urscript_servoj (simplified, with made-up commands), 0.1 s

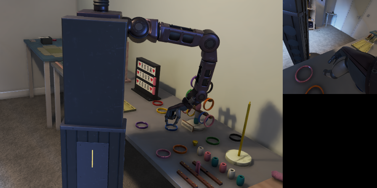R joints -25 90 -59 96 -7 39 47, 74 -349 115, -37 21 -91, 48 87 1, 12, tips 13 22 104, 12 57 105, 6 37 62, -8 34 56, -18 33 50. Torso joints 784. Base. Camera -1212 -152 738, 94 -3 -35, -1 -100 6
servoj([-0.4366, 1.5751, -1.0262, 1.6708, -0.1245, 0.6749, 0.8267])
rq_move(216)
set_thumb([0.013, 0.022, 0.104])
set_index([0.012, 0.057, 0.105])
set_middle([0.006, 0.037, 0.062])
set_ring([-0.008, 0.034, 0.056])
set_little([-0.018, 0.033, 0.050])
set_torso([0.784])
set_base([0.000, 0.000, 0.0000])

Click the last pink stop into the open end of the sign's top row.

servoj([-0.4694, 1.5674, -1.0591, 1.5875, -0.2289, 0.7538, 0.7259])
